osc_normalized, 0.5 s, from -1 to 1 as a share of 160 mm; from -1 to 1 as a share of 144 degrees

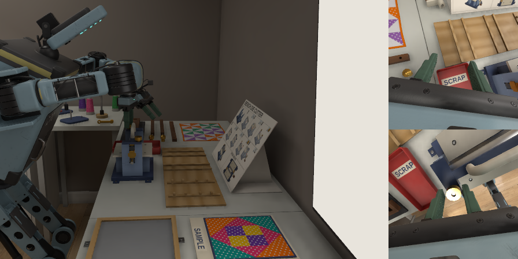R 395 64 173, 0 0 -100, -27 -96 0, 35. L 512 242 169, 63 -31 -71, -44 -90 -1, 61. Base. Camera 490 -1409 554, 12 96 -26, 99 -12 2

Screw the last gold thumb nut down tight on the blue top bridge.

[0.002, -0.002, -0.001, 0.003, 0.002, 0.443, 0.36, 0.000, 0.000, 0.000, 0.000, 0.000, 0.000, -0.11, 0.000, 0.000, 0.000]
